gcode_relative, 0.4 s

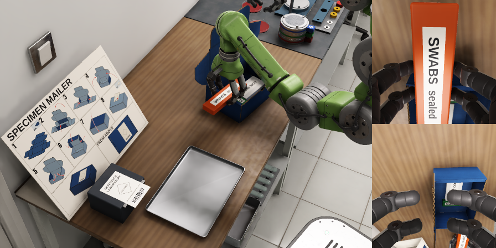R 626 -173 232, -2 25 -97, -100 -1 2, 28, tips 18 -22 131, 18 22 131, -18 22 131, -18 -22 131. L 521 143 122, 0 1 -100, 100 1 0, 40, tips 18 27 147, 18 -29 147, -18 -29 146, -18 27 146. Base. Camera -123 1032 1129, 46 -51 -72, -74 -67 0

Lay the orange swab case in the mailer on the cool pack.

T1 G91 G1 X0.4 Y-0.2 Z-0.3
T2 G91 G1 X6.1 Y-93.7 Z-2.1 A0.0 B0.0 C0.0 S24.9
